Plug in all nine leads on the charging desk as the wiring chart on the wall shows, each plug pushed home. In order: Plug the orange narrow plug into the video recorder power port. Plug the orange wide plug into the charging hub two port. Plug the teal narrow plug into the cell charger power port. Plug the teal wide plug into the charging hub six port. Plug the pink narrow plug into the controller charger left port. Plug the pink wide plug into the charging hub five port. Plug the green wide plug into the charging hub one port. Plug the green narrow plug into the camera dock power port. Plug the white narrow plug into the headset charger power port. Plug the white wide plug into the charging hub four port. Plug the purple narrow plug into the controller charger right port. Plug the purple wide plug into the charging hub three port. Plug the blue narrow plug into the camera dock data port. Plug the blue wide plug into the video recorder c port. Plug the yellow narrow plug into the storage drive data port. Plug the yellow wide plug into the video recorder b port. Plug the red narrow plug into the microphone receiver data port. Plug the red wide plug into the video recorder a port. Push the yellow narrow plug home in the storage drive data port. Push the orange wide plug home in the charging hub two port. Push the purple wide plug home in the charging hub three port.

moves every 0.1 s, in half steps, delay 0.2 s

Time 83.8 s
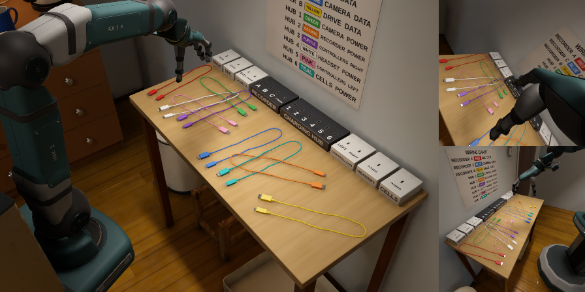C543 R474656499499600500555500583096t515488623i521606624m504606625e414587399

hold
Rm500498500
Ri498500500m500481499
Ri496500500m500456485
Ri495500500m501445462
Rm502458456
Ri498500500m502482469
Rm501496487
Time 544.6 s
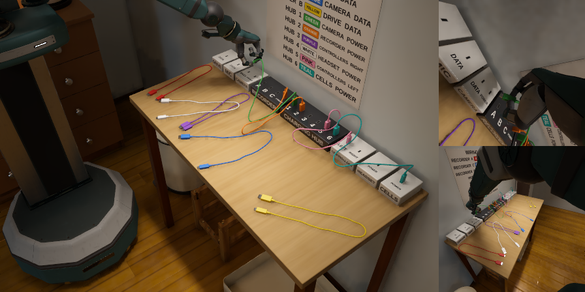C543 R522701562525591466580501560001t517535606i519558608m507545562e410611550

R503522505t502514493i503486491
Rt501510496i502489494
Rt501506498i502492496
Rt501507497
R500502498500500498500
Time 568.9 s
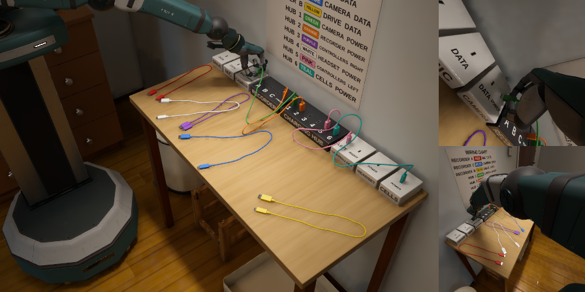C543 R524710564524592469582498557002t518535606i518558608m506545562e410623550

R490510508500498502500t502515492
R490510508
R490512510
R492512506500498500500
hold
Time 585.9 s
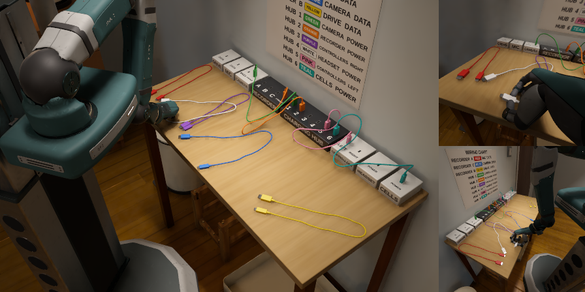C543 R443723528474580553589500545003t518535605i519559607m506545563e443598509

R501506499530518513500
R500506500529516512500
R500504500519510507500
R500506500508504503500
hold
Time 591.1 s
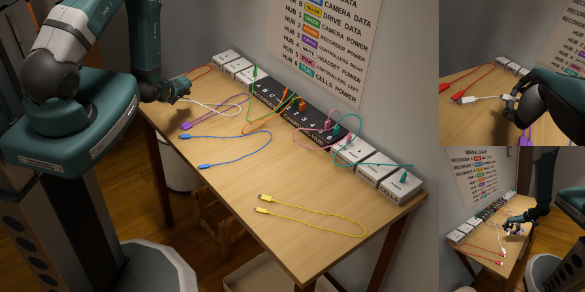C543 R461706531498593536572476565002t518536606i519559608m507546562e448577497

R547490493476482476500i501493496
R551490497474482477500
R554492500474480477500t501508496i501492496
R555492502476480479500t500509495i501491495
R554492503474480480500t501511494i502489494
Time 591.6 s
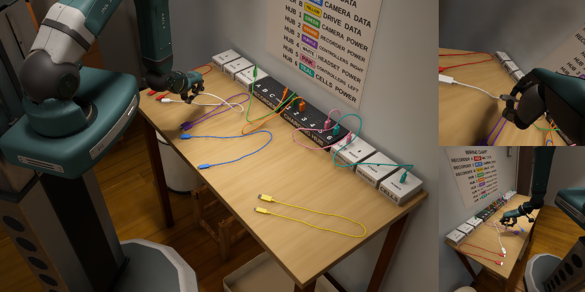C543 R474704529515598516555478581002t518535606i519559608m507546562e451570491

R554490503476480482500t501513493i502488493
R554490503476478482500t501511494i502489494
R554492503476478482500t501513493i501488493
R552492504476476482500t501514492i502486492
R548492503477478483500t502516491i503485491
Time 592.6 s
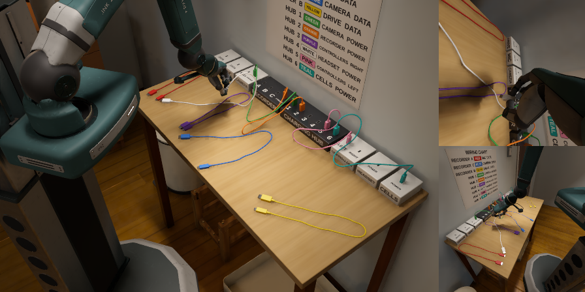C543 R498701530541591491522500598001t518536606i520559608m507546562e455567485

B500500499
B500500492
B500500480
R501500499 B500500465
B500500453
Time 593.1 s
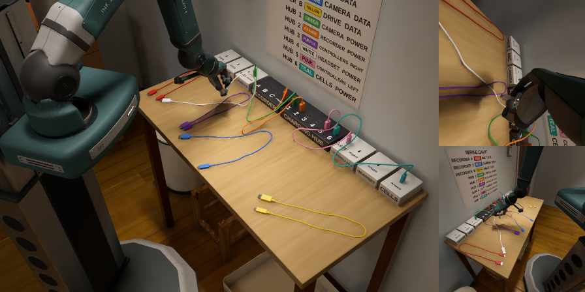C543 R499701528541591490523500597002t518535606i518559608m507546562e456567484

R501500499 B500500443
B500500435
B500500429
R500498497 B500500424
B500500422
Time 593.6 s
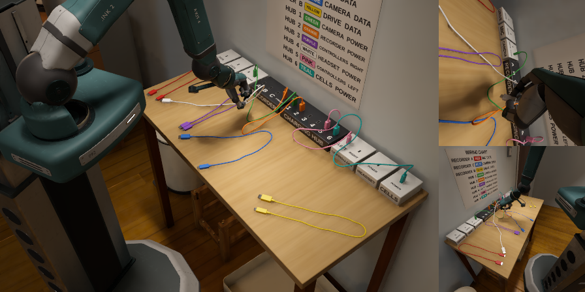C543 R515701506538591482542500591002t518535606i518559608m507546562e464567469

B500500424
R500500500 B500500427
B500500433
B500500440
B500500450
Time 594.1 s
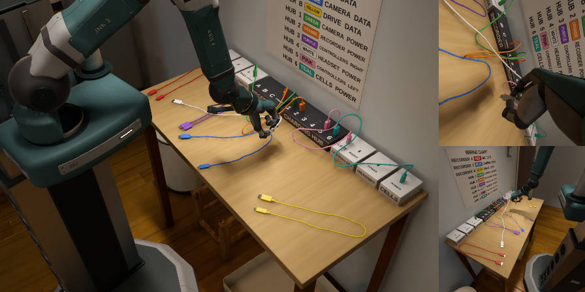C543 R529701469531591472566500575002t518535606i518558608m507546562e470567449

R500500500 B500500461
R500500502 B500500474
B500500487
R500500502
hold
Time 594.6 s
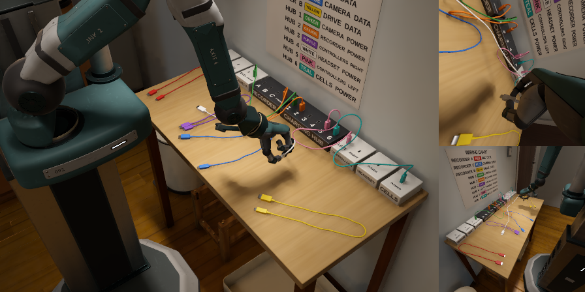C543 R532701449527591468576500565002t518535606i518558608m507546562e471567439

hold
hold
R538492485500504500500
R577484471500508500500
R595480464500510500500
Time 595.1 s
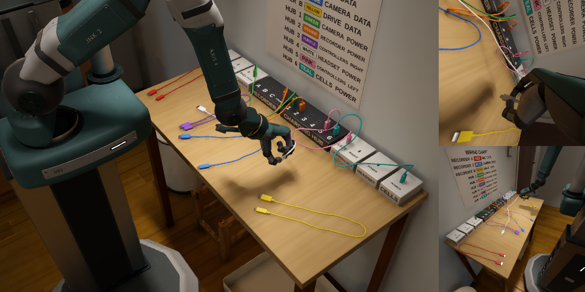C543 R534700448527591467577500564002t518535606i518559608m507546562e471568439

R594482468500508500500t500510495i502491495
R596482478500506498500t500511494i502490494
R600484489500504498500t501513493i503488493
R600488500t502515492i503487492
R600492510t502516491i502485491
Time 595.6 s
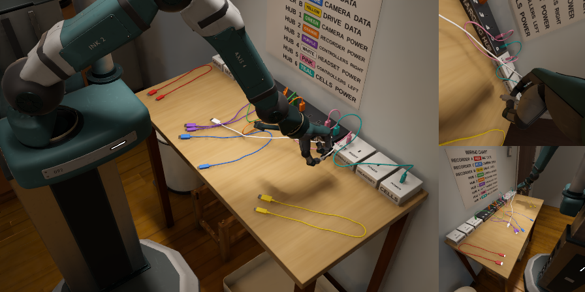C543 R560696442524591466581500559001t518536606i520559608m507546562e476574434

R598492518t502517490
R598494522500498498500i501484490
R597500524
R593510525500498498500
R573532523
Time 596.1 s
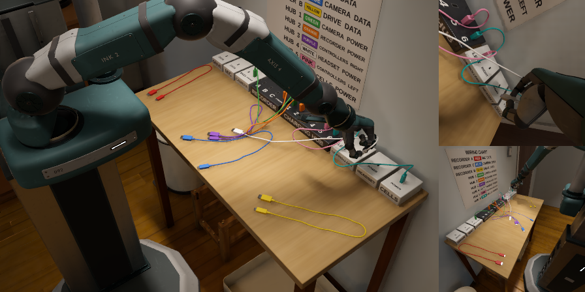C543 R587694446524591466581501559001t518536606i518559608m507546562e483592436

R549554518500498498500
R528556514
R513544509
R503524505
Rt501515491i503485491
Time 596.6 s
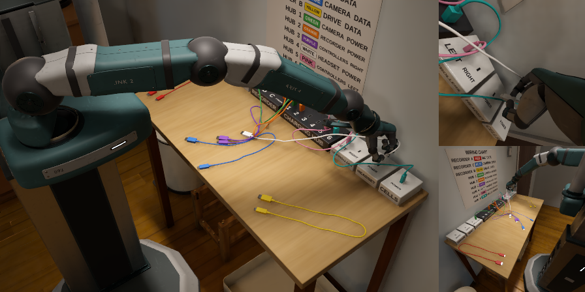C543 R599705450524591466580501560001t518536606i518559608m507546562e487617437

Rt501511494i502489494
Rt500508496i501492496
hold
hold
R503508496505506493500
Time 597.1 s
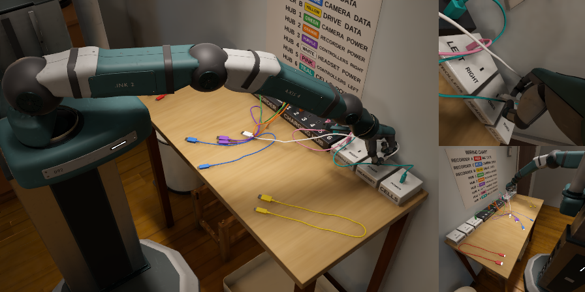C543 R599706450525591466580500560002t518536607i518559608m507546562e487618437

R505518493512512490500
R505518495510510492500
R502512498t501507496i502493496
R498508502
R495508503i501493496
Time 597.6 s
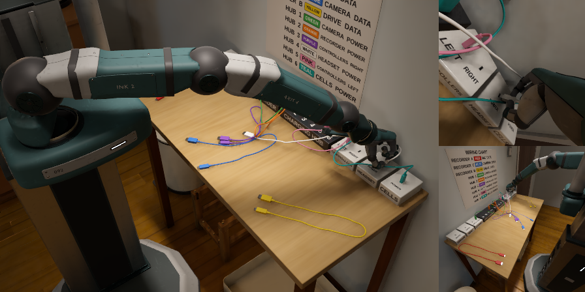C543 R600709449528591470583492555002t517536606i518559608m507546562e487620436

Ri501492496
R495506503t501509496i501491495
R495504505t502510495i502490494
R495504507500498502500t502512494i502488494
R492506509t503513493i503487493
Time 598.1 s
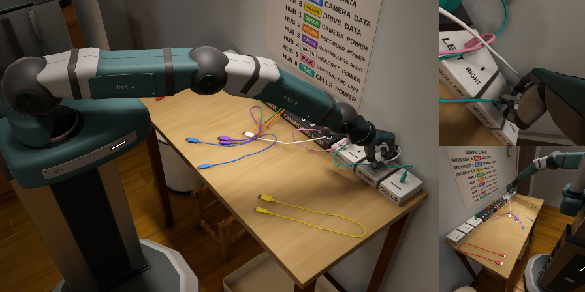C543 R600710450529591471583492555002t517536606i518559608m507546562e487619437

R490506508t503514493i503486492
R490508510
R490510510500498500500
R492510509
R492510509500498502500
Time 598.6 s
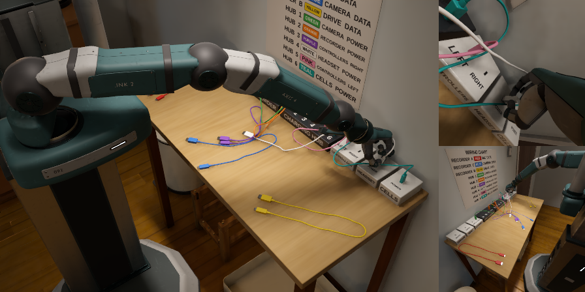C543 R599710452529591471582491556001t515536606i518559609m507546562e486617438

R493510507
hold
R496510501
hold
hold
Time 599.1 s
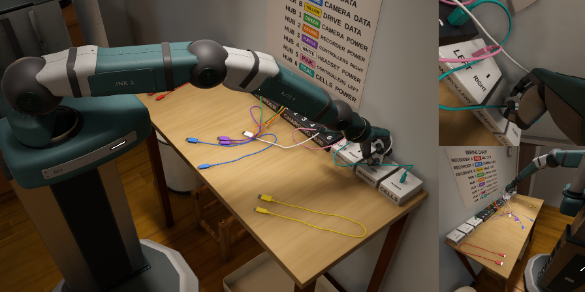C543 R598710453529591471582492557002t515536606i518559609m507546562e486617438

hold
R496510499
hold
R496512499
R496516499
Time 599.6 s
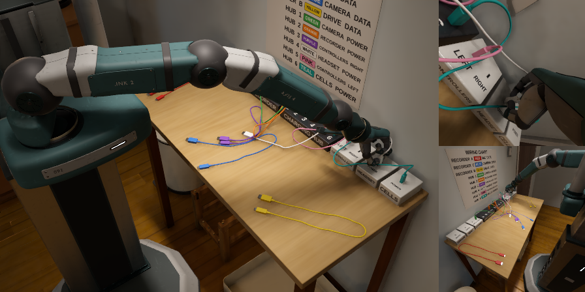C543 R598710453529591471582492557002t516536606i518559609m507546562e486617438

R494518499
R494522499
R496524499
R494524499
R494522499
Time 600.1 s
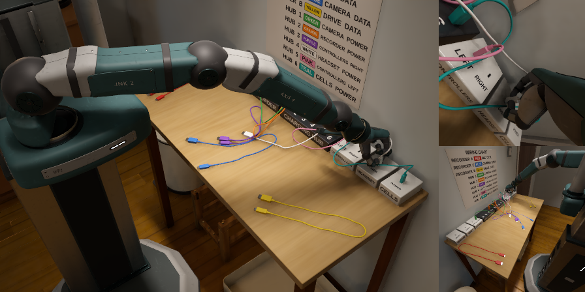C543 R598711453529591471582491556002t516536606i518559609m507546561e486618438

R494524499
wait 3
R494524499
hold
hold
R498512500
R500502500
R500500500
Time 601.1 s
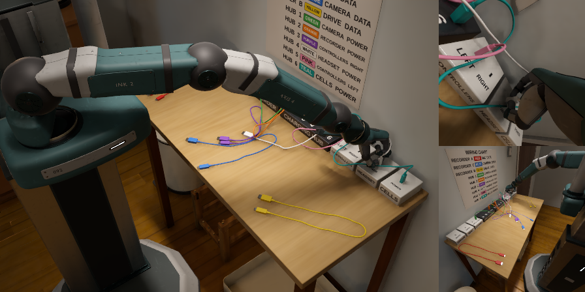C543 R598711453529591471582491556002t515536606i518559609m507546561e486618438

hold
hold
R499498504t503512493i502487492m500499502
R497496505t503504498i501495495m500498506
R494494511500498500500t502495500i500504498m500499507
R491486515t501492501i499508499m500499510
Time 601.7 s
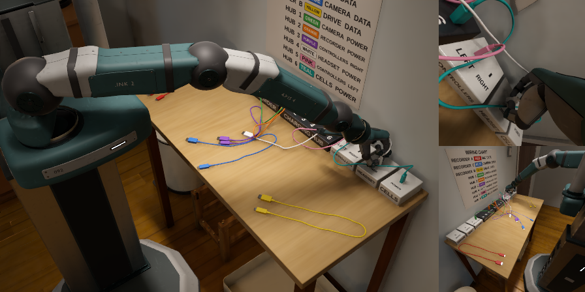C543 R598711453529591471582492557001t516536606i518559609m507545562e486617438

R491474515500498500500t501491501i499509500m499500510
R492460511t500494501i499505501m500500506
R493446507t500498499
R491434502t500500499m500500501
R474434487510510502500
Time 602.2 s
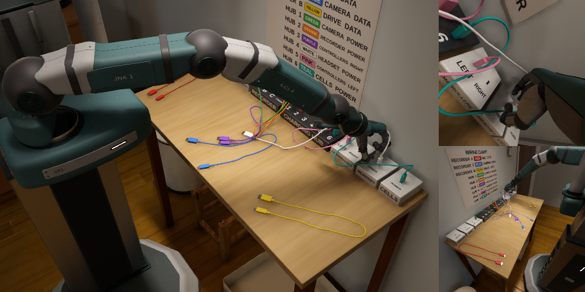C543 R596705456529591471581492558014t517527607i517567608m506543574e486607440

R449442467518522502500
R432466454522528500500
R426488451524528501500
R423502458524528503500
R416508471524526501500m500500499
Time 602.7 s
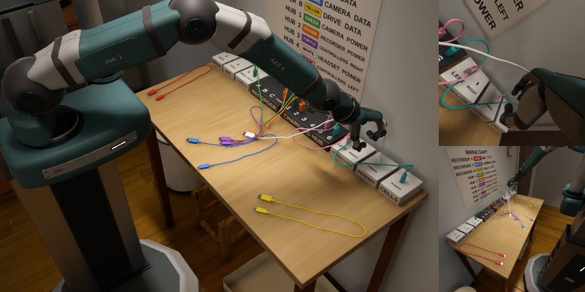C543 R584692450525595479589486543013t517527606i517567608m506543575e481585436

R407512494526524501500
R405512518526520501500
R407512534526516503500
R410512543526514503500
R411512549526512503500
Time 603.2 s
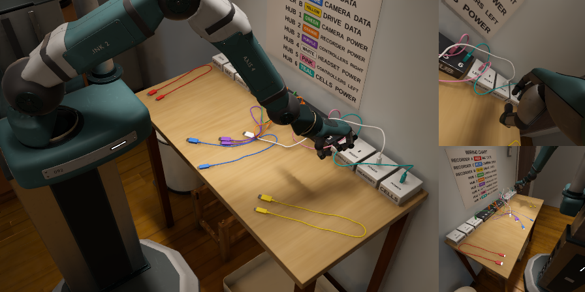C543 R560694449522597497596479519013t517527606i517567608m506543574e475573436

R409512549526510503500
R411510549526510503500
R411510549526508503500
R410510551525508505500
R410512551525506505500
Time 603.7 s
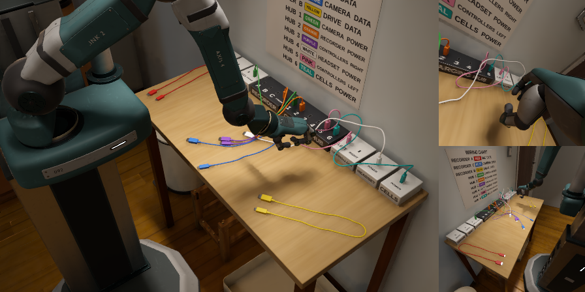C543 R536697462521596518597478504013t517527606i517567608m506543574e471569442

R410512553525506505500
R410512553525504507500
R410510551525504507500
R410510551527502507500
R410514551527502509500
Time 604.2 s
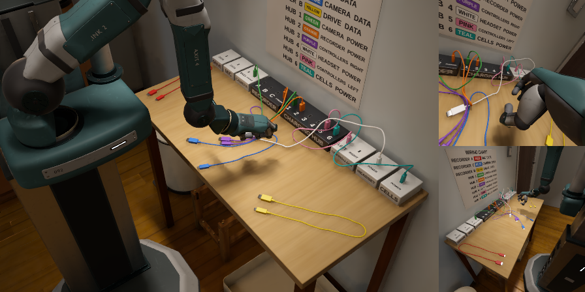C543 R512700475518590539598483494013t517527606i517567608m506543574e469571452

R414520552526500511500
R433538550526504511500
R455554542526506511500
R471554523520508510500
R477542502515508507500
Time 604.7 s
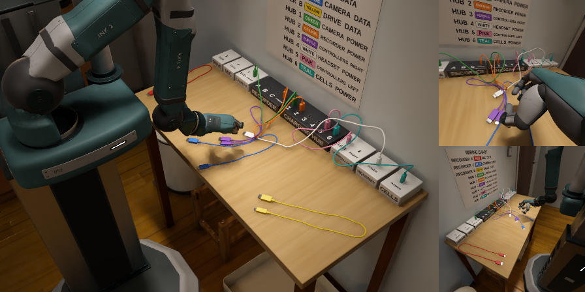C543 R492706488512580559599495488013t517527606i517567608m506543574e469583466

R487524493
R495508497
R500500500500500500500
hold
R502500500t500505500i501495500
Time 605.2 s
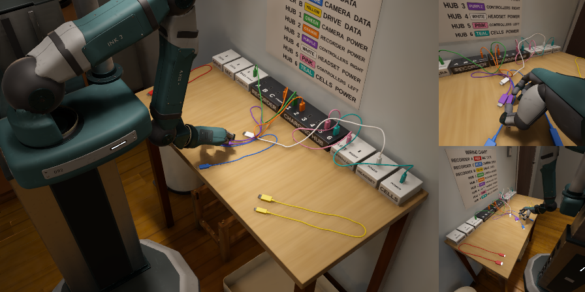C543 R488713490511574566599500483013t517527606i517567608m506543574e471591469

R514506513
R525512526500498500500i501495500
R531516531i500495500
R529516526500498500500t500501500i500495500
R519520516t500501500
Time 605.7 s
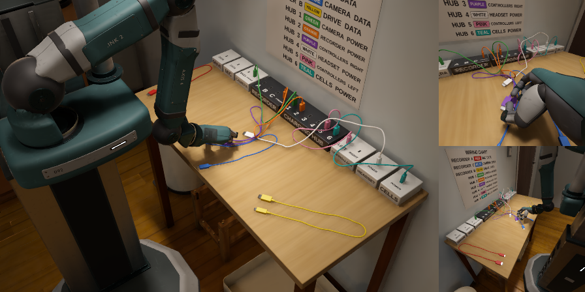C543 R492716494511574566599500484005t518532606i518561608m506543574e471592470

R507524507t500503500
R502520502t500504500
R502512500t500501499i500497499
R500506498t500502500i500500499
R498506500t500500499i500498499
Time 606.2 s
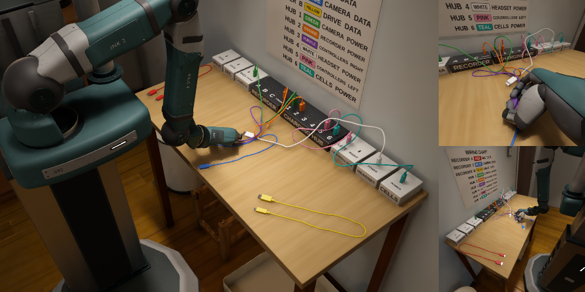C543 R495720497510574566599500485000t518535606i518557608m506543574e472596471

R495504507500498500500t500503499i501497499m500500497
R491504516500494500500t500503498i501495498
R489502522500494500500m500500497
R491502525500494500500t500501500i500499500m500500497
R491500525500494500500t499499501i499502501m500500497
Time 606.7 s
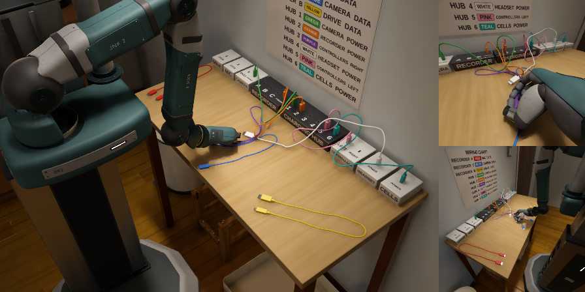C543 R493721499508574566599500488000t519539604i520553605m506543571e470597473

R491500523500494500500t499497503i499505503m500500502
R491498523500494500500m500499504
R493500515m500499505
Rm500500504
Rm500501502
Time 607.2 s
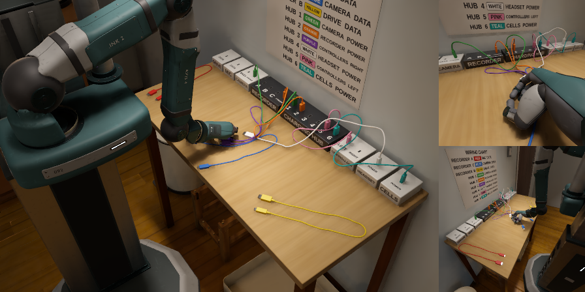C543 R491721505505574567600500492000t518536606i519557608m506542573e468596476

hold
Rt500497500i500503500
R500496500491492496500t499491499i498510499
R500492500479484492500t499491499
R500490500475480491500t500493500i499507500
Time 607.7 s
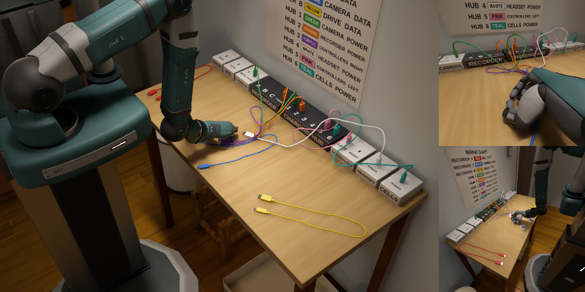C543 R491721505505576565600499495004t518533606i518561608m506543575e468596476

R500490500475478491500
R500492500473478491500
R500490502474476489500t500499500
R500490502476476489500
R500490502475478491500
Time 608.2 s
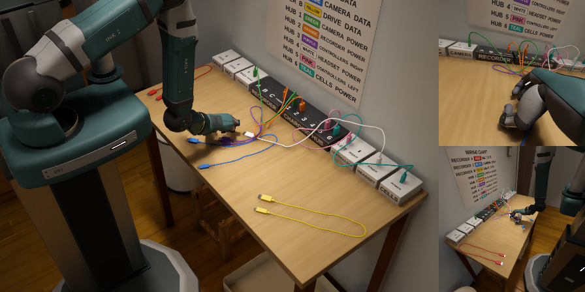C543 R491719504501589546598490516015t518526606i517568608m506543575e466588475

R500492500475476491500
R500492500475476491500
R498494500477476491500
R498492502477474491500
R496494499477474491500
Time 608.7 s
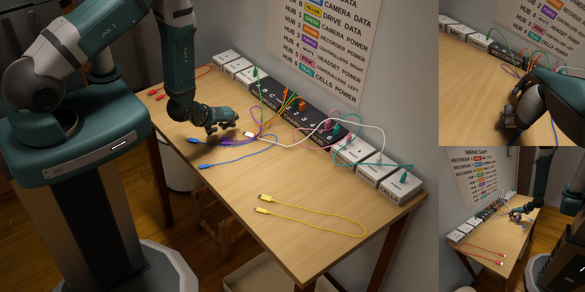C543 R491717504502597525591488540015t517526606i517568608m506543575e464582474

R496494499477474491500
R494496499477474493500
R494496499477474493500
R494496499479474492500
R495496497479474492500
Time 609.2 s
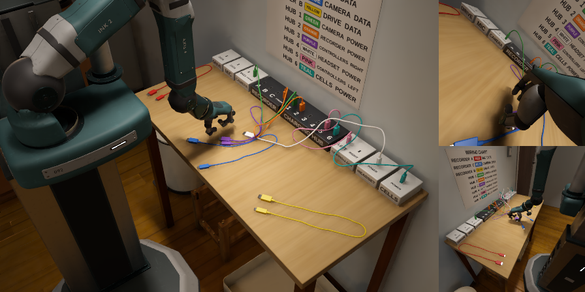C543 R490716503506600505577492563015t517526606i517568608m506543575e461578474

R493498496479472492500
R492498498479472492500
R496498499487482495500
R498498500
hold
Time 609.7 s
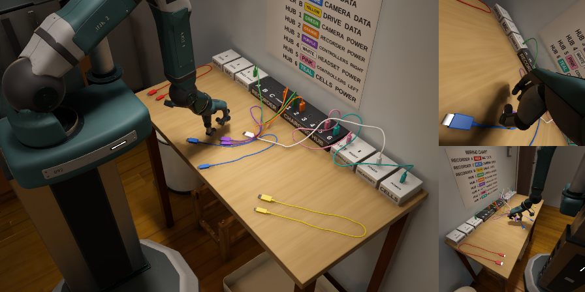C543 R489715501514599490561500580015t517526606i517568608m506543575e459575474

hold
R499500494507512504500t500503500i500496500
R500500488517524507500t500507501
R499500485521530508500t500504499i501496498m500500498
R499500485521530508500t500502500i500495500m500501500
R501500486521530506500t500501500i500495500
